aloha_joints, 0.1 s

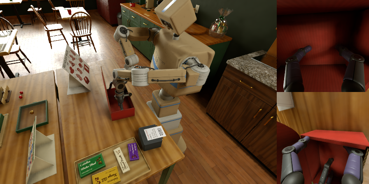R joints 104 -5 -126 111 -69 -26 33, 404 -118 71, 51 -9 -86, -85 10 -52, 78, tips 0 -44 147, 0 50 146. L joints 91 -9 -118 68 -63 10 80, 398 42 18, 1 -1 -100, -1 100 -1, 66, tips 0 44 146, 0 -39 146. Torso joints 501. Base. Camera 502 773 825, -24 -71 -66, -96 30 2
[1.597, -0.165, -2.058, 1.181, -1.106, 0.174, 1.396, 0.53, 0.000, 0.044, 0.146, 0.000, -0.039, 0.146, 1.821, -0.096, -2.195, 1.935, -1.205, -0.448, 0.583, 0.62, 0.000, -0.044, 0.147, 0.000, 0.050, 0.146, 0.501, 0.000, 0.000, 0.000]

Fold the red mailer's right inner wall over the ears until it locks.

[1.575, -0.175, -2.073, 1.167, -1.103, 0.174, 1.394, 0.51, 0.000, 0.045, 0.147, 0.000, -0.036, 0.148, 1.819, -0.087, -2.184, 1.917, -1.198, -0.413, 0.577, 0.46, 0.000, -0.027, 0.147, 0.000, 0.046, 0.146, 0.500, 0.000, 0.000, 0.000]
